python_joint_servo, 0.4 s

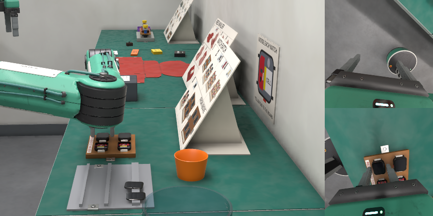R joints 81 41 -86 113 83 -91 6, 518 -151 36, 0 0 -100, 91 -41 0, 45. L joints 7 100 10 107 105 -103 19, 429 545 241, 0 0 -100, 0 -100 0, 110. Torso joints 527. Base. Camera 20 -1450 537, 45 84 -30, 88 -47 0
right.servo_j([1.415, 0.716, -1.495, 1.975, 1.453, -1.590, 0.107])
right.gripper.move(0.045)
left.servo_j([0.123, 1.743, 0.178, 1.871, 1.830, -1.803, 0.336])
left.gripper.move(0.110)
torso.move(0.527)
base.move(0.000, 0.000, 0.000)

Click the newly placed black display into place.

right.servo_j([1.423, 0.716, -1.488, 1.975, 1.463, -1.599, 0.108])
right.gripper.move(0.044)
